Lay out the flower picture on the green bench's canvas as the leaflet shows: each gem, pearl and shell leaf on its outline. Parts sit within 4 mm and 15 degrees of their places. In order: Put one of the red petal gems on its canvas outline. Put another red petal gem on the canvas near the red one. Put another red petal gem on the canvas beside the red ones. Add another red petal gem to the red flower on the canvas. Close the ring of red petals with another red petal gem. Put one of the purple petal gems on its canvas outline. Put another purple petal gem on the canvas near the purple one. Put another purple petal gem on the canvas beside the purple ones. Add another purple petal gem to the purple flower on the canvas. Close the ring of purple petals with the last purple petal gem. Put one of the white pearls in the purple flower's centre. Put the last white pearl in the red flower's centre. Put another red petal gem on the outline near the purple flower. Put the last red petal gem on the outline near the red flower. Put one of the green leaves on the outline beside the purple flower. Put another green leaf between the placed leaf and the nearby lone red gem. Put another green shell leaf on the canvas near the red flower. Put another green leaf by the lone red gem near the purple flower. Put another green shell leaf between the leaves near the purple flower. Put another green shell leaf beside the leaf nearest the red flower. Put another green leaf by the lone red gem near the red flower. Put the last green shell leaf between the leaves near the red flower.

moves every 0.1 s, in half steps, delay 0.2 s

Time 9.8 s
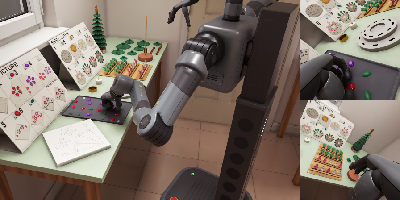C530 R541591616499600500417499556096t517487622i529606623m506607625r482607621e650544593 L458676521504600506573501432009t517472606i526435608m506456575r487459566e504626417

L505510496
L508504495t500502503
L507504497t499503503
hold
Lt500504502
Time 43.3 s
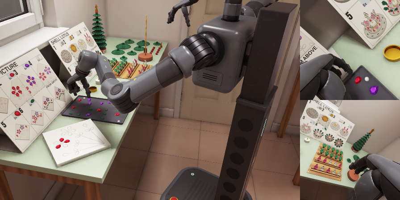C530 R541591616499600500417500556096t517487622i529606623m506607625r482607621e650544593 L416664535514599492588484456049t517498624i528409625m506456575r487460567e477617450

L500500493502528501500
L499500497502514501500
L500500500
hold
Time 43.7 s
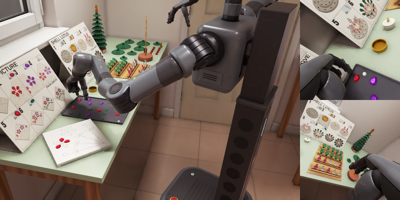C530 R541591616499600500417500556096t517487622i529606623m506607625r482607621e650544593 L416664533511599489573485434049t517498624i528409625m506456575r487460567e476614446

hold
L500510500
L500520500
L502520501
L502514501
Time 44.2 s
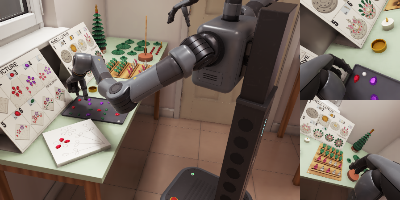C530 R541591616499600500417500556096t517487622i529606623m506607625r482607621e650544593 L416665533511599490573485433049t517498624i528409625m506456575r487460567e476615446

L500510500
L500506500
hold
hold
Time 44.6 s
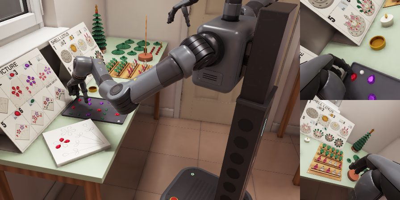C530 R541591616499600500417500556096t517487622i529606623m506607625r482607621e650544593 L416669534512599490573484433049t517498624i528409625m506456575r487460567e477616446

L502500497
L507500493
L512500489
L515500488
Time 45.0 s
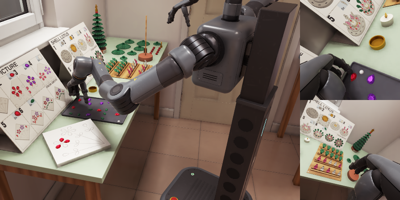C530 R541591616499600500417500556096t517487622i529606623m506607625r482607621e650544593 L416669533512599490573484433049t517498624i528409625m506456575r487460567e477616446

L514500485
L514500485
L512500489
L509500494
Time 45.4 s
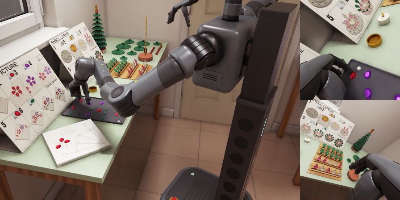C530 R541591616499600500417500556096t517487622i529606623m506607625r482607621e650544593 L419669531511599490573485433049t517498624i528409625m506456575r487460567e479616442

hold
L501500498
L498494499
L498488499
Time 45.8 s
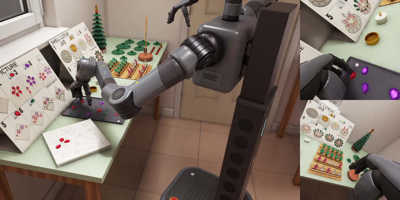C530 R541591616499600500417500556096t517487622i529606623m506607625r482607621e650544593 L421669529511599490573485433049t517498624i528409625m506456575r487460567e479616440

L500476500
L503470499
L502478501
L500492500
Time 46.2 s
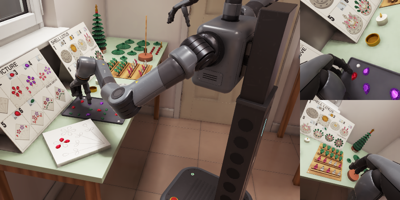C530 R541591616499600500417500556096t517487622i529606623m506607625r482607621e650544593 L421666529512599490573484433049t517498624i528409625m506456575r487460567e479616440

hold
hold
L499502502502490501500t500497497i500505494
L498504503503480502500t500492491i499510487
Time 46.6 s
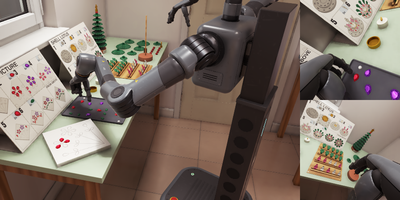C530 R541591616499600500417500556096t517487622i529606623m506607625r482607621e650544593 L421663529512599490573484433049t517498624i528409625m506456575r487460567e479615439

L496506507505474503500t500488485i499512485
L495508508505470503500t500489487i499510490
L495510508505468503500t500490492i499510496
L493510510507468504500t500490497i499510499
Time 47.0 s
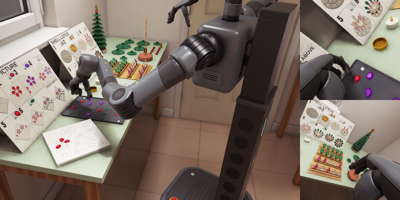C530 R541591616499600500417500556096t517487622i529606623m506607625r482607621e650544593 L420664530511599494582488445032t517487613i527422611m506456575r487460567e479617440

L493508510507470504500t500491499i499506499
L493506510504470505500t500497500i499505500e504512517
L493504510504468505500i500503500e501510520
L492502512506468506500t501500500
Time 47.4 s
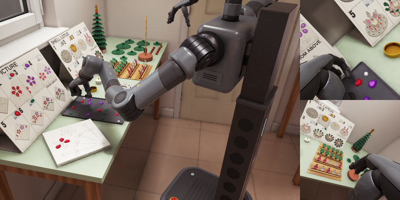C530 R541591616499600500417500556096t517487622i529606623m506607625r482607621e650544593 L419666533509600501593492465015t517476608i526432609m506456575r487460567e481621443

L495504511505468508500t500498500
L496508509503468507500
L496516507501474506500t500498499i500503499m500500499r500500499
L497518505502480504500t500498500i500500499m500500501r500499500
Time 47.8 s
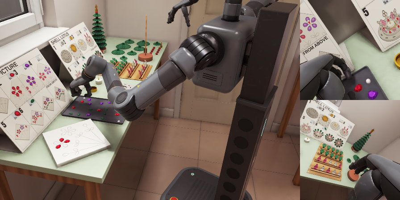C530 R541591616499600500417500556096t517487622i529606623m506607625r482607621e650544593 L417667535503600506599497489013t517475608i526435609m506456575r487460567e482624448

L498512503501488503500t500498499i500501499m500501500r500500499
Lt500499500i500499500m500500501r500500501
L500500500i500499501
hold
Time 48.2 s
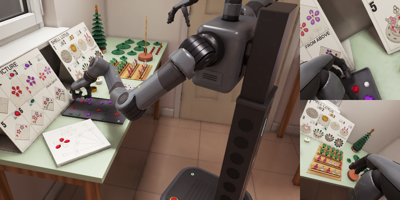C530 R541591616499600500417500556096t517487622i529606623m506607625r482607621e650544593 L416670536500600507600500501010t517473607i526436608m506457575r487460566e484626452

L501504498
L501514498500498500500
L500526500
L499526502500498500500
L500520500
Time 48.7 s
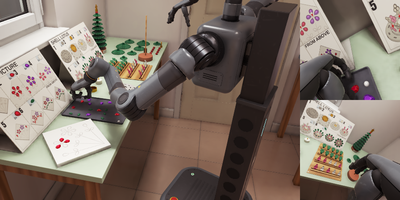C530 R541591616499600500417500556096t517487622i529606623m506607625r482607621e650544593 L417671536500600507600500502010t517473607i526435609m506456575r487460567e484627452

L500512500
L500508500
hold
hold
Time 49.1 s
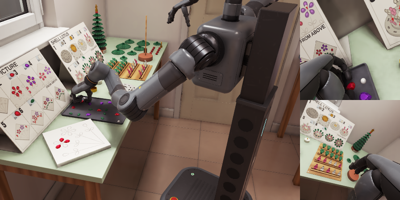C530 R541591616499600500417500556096t517487622i529606623m506607625r482607621e650544593 L416675536500600507600500503010t517473607i526435609m506456575r487460567e485628453

Lt500498500i500502500
Lt500495500i500505500
hold
Li500505500
Li500505500
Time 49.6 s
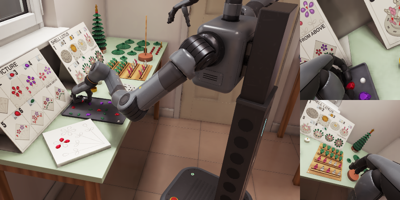C530 R541591616499600500417500556096t517487622i529606623m506607625r482607621e650544593 L417676536500600507600500503008t517471607i525437609m506456575r487460567e485628453

Lt500503500i500500501
Lt500501500i500501499m500500499r500500499
Lt501498499i500502498m500500497r500500497
Li500504498
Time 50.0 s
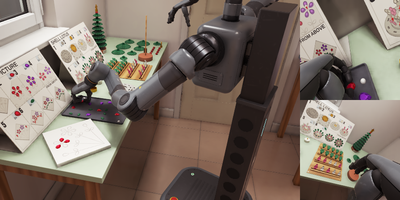C530 R541591616499600500417500556096t517487622i529606623m506607625r482607621e650544593 L416676536500600507600500503004t517470607i525441609m506456575r487460567e485628453

Li500504499m500500497r500500497
Lt500497500m500500497r500500497
Lm500500497r500500497
Lm500500497r500500497
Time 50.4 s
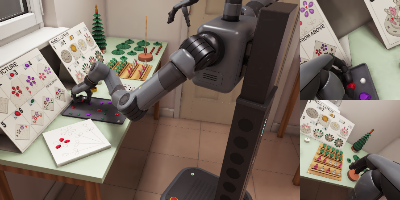C530 R541591616499600500417500556096t517487622i529606623m506607625r482607621e650544593 L416676536500600507600500503004t517469607i525441608m506456572r487460564e485628453

hold
L501502498m500500497r500499498
L501498498
L500492500
L500482500t501496498i500505498m500499498r500499498
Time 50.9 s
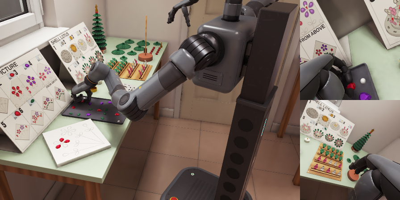C530 R541591616499600500417500556096t517487622i529606623m506607625r482607621e650544593 L416676536500600507600500503004t517469607i525441609m506456568r487459560e485628453

L499476497
L500474493500504500500
L501476484500510500500
L502478475500516500500
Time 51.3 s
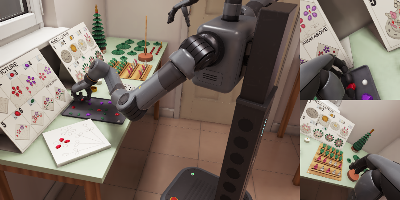C530 R541591616499600500417500556096t517487622i529606623m506607625r482607621e650544593 L416672536500600507600500502004t517470608i525442609m506455565r487458558e484627453

L499486464500522500500e497482446
L500490455500528500500
L502496449501534498500
L501498446501538498500
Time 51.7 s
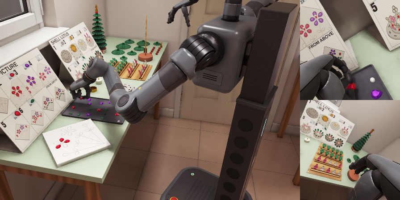C530 R541591616499600500417500556096t517487622i529606623m506607625r482607621e650544593 L417668531500600507600500491004t517470608i525442609m506455565r487458558e484625445

L499498442500538500500
L499498442500538500500
L501500443500538500500
L501500443500538500500
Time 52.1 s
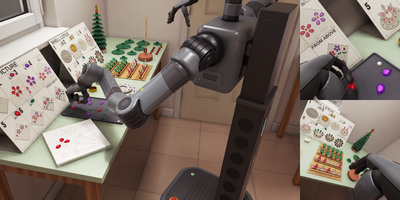C530 R541591616499600500417500556096t517487622i529606623m506607625r482607621e650544593 L417667519503600506594500465004t517470608i525442609m506455565r487458558e486619429

L501500443501538498500
L501500443501538498500e503438454
L501500443500538500500
L501502443500536500500
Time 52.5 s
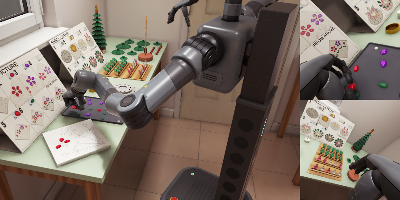C530 R541591616499600500417500556096t517487622i529606623m506607625r482607621e650544593 L417668507504600505580500440004t517470608i525442609m506455565r487458558e488609417

L500500445501536498500
L501500446499536497500
L501500446498536499500
L500500448500536500500
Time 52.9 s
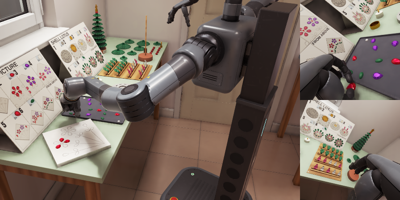C530 R541591616499600500417500556096t517487622i529606623m506607625r482607621e650544593 L417668494505600504561500420004t517470608i525442609m506455565r487458558e489597410

L501500446501536498500
L501500446501536498500
L500498445500538500500
L501500443500538500500
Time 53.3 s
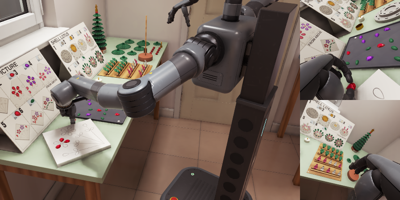C530 R541591616499600500417500556096t517487622i529606623m506607625r482607621e650544593 L418668483506600502538500407004t517470608i525442609m506455565r487458558e490593408

L502500442500538500500
L501500443498538499500
L501500443498538499500
L501502443498538499500
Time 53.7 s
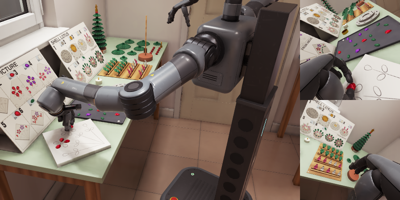C530 R541591616499600500417500556096t517487622i529606623m506607625r482607621e650544593 L418667470506600501511500401004t517470608i525442609m506455565r487458558e490595408

L499500442500538500500
L499500442500538500500
L501500451498534499500
L500500460498528499500
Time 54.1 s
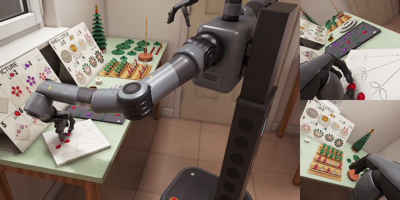C530 R541591616499600500417500556096t517487622i529606623m506607625r482607621e650544593 L418667458506600499482500402004t517470608i525442609m506455565r487458558e489597411

L500500471498518499500
L501502484497512501500
L500502493
hold
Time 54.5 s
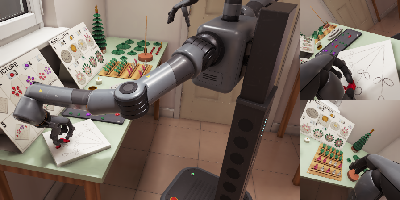C530 R541591616499600500417500556096t517487622i529606623m506607625r482607621e650544593 L418667449507600498462501407004t517470608i525442609m506455565r487458558e486598414

hold
hold
L502508501500498500500
L504516500500494500500e499500497
L503516499
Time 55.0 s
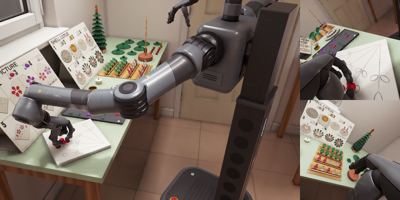C530 R541591616499600500417500556096t517487622i529606623m506607625r482607621e650544593 L418668448506600497460499408004t517470608i525442609m506455565r487458558e486598414

L501512498
L500510500
hold
hold
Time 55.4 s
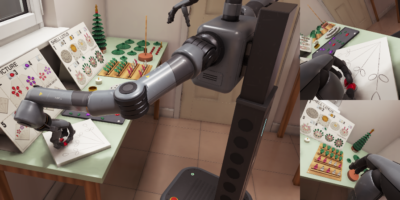C530 R541591616499600500417500556096t517487622i529606623m506607625r482607621e650544593 L419671448506600497462499407004t517470608i525442609m506455565r487458558e486599414

L500500500
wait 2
Lt500497499i500502499
Lt500501500i500501500
Li500499500
Lt500502500i500498500
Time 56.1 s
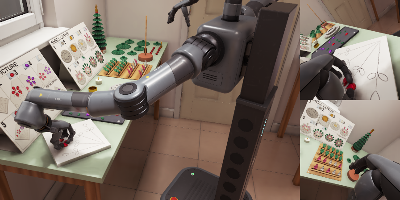C530 R541591616499600500417500556096t517487622i529606623m506607625r482607621e650544593 L419671448506600497462499407004t517470608i525442609m506455565r487458558e486599414

Lt500503500i500496500m500500501
Lt500502500i500494500m500501505r500501504
Lt500501500m500500506r500502506
Lt500499500m500500506r500502506
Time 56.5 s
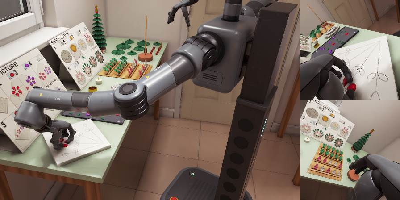C530 R541591616499600500417500556096t517487622i529606623m506607625r482607621e650544593 L419671448506600497462499407008t517472607i525439609m506455565r487458558e486599414

L500498500m500500505r500501505
L500494500m500501504
L502486501r500500502
L502480501
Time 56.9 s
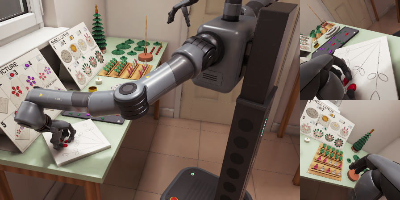C530 R541591616499600500417500556096t517487622i529606623m506607625r482607621e650544593 L419671448506600497462499407009t517472608i526436609m506456573r487460565e486599414

L505474510501498498500
L510466528501496498500r500500501
L517470554500494500500
L526484581500492500500
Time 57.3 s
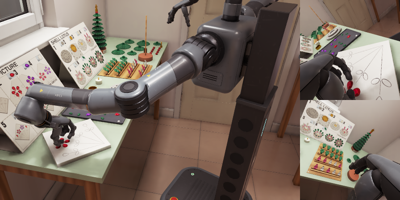C530 R541591616499600500417500556096t517487622i529606623m506607625r482607621e650544593 L420666450507600497463500407009t517472607i526436609m506456575r487460566e487597413

L524496573500492500500
L511500538
hold
L500500500
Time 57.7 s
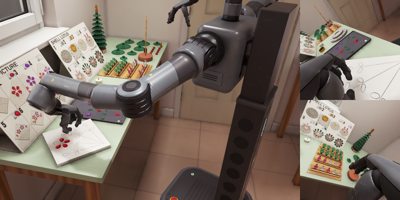C530 R541591617499600500417500556096t517487622i529606623m506607625r482607621e650544593 L424663464506600497468499405009t517472607i526435609m506456575r487460567e488595410

hold
hold
L515500548500498500500t500501500i500499500e495498504
L529500595500494500500e493500507
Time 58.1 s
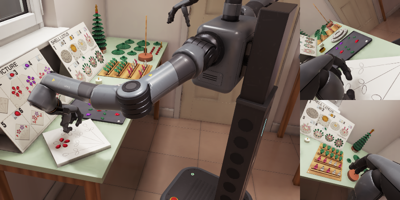C530 R541591616499600500417500556096t517487622i529606623m506607625r482607621e650544593 L424663464507600498468500405009t517472607i526435609m506456575r487460567e488596410

L536500614500492500500
L538502615500490500500
L536508614500490500500
L536516614500492500500
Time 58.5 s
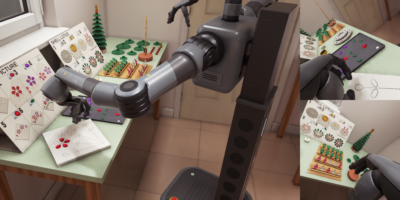C530 R541591616499600500417500556096t517487622i529606623m506607625r482607621e650544593 L429664483507600498473500404010t517472607i526435609m506456575r487460567e487596412

L534520610502492501500
L530520598502492501500
L524520577502492501500
L517518554502494501500
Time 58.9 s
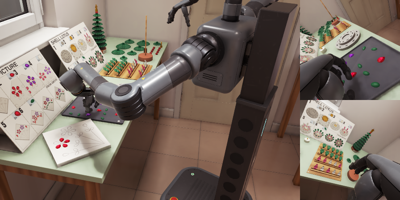C530 R541591616499600500417500556096t517487622i529606623m506607625r482607621e650544593 L437667508507600498479499402010t517472607i526435609m506456575r487460567e483603419

L510512528
hold
L500500500
hold
